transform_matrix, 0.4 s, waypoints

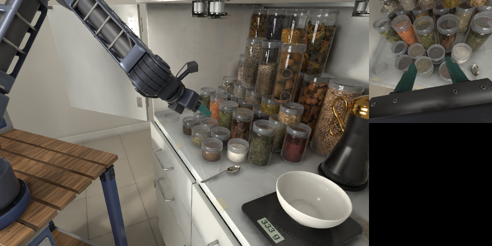R 623 327 164, 34 69 -64, 90 -44 0, 63. Camera 818 -293 453, -33 83 -46, 93 37 0
matrix: 0.282 0.896 0.342 0.623 0.578 -0.443 0.685 0.327 0.766 0.005 -0.643 0.164; gripper: 0.063

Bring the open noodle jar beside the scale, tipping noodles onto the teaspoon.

matrix: 0.305 0.835 0.458 0.570 0.475 -0.550 0.687 0.424 0.825 0.008 -0.564 0.187; gripper: 0.072
